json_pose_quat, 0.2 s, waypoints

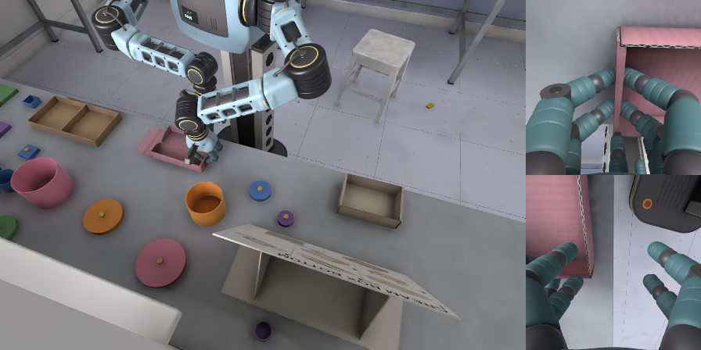R 308 160 51, 0 0 -100, -97 -26 0, 64, tips 18 -41 131, 19 40 131, -19 40 131, -19 -40 131. L 391 207 25, -19 -5 -98, 26 -97 0, 0, tips 19 12 128, 19 -3 129, -19 -4 130, -19 12 129. Base. Camera 790 680 781, -47 -32 -82, -56 83 -1
{"right": {"position": [0.308, 0.160, 0.051], "rotation": [0.000, 0.793, -0.610, 0.000], "gripper": 0.064, "thumb": [0.018, -0.041, 0.131], "index": [0.019, 0.040, 0.131], "middle": [-0.019, 0.040, 0.131], "ring": [-0.019, -0.040, 0.131]}, "left": {"position": [0.391, 0.207, 0.025], "rotation": [0.013, 0.987, 0.130, -0.097], "gripper": 0.000, "thumb": [0.019, 0.012, 0.128], "index": [0.019, -0.003, 0.129], "middle": [-0.019, -0.004, 0.130], "ring": [-0.019, 0.012, 0.129]}, "base": [0.000, 0.000, 0.000]}

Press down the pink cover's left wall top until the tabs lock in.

{"right": {"position": [0.308, 0.160, 0.048], "gripper": 0.066, "thumb": [0.018, -0.042, 0.131], "index": [0.019, 0.041, 0.131], "middle": [-0.019, 0.041, 0.131], "ring": [-0.019, -0.041, 0.131]}, "left": {"position": [0.392, 0.207, 0.024], "thumb": [0.018, -0.001, 0.123], "index": [0.019, 0.026, 0.107], "middle": [-0.019, 0.028, 0.105], "ring": [-0.019, -0.017, 0.111]}}
